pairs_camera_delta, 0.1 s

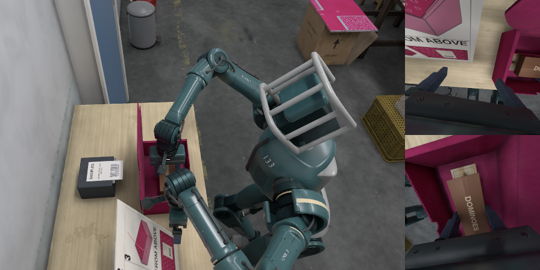R -119 126 1125, -8 65 76, -99 5 -14, 55. L -70 250 964, -7 64 76, 2 -77 64, 110. Base. Camera 1014, 7 -64 -76

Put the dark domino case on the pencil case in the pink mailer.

R: position x=-1 y=+10 z=+11 rotation rx=-0.1 ry=+0.0 rz=+0.1 grip=-10 | L: position x=+0 y=+0 z=+0
